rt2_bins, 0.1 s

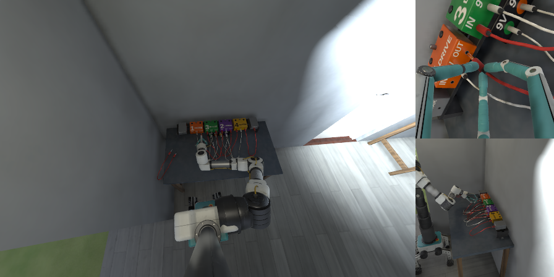R 620 -46 98, 81 -8 -59, -59 5 -81, 9, tips 0 -18 200, 8 0 197, -6 0 196. Base. Camera 40 -16 1188, 47 -7 -88, -15 -99 0

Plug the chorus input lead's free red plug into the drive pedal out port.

0 131 128 128 128 129 127 239 128 128 128 128 128 128 128 128 128 128 128 128
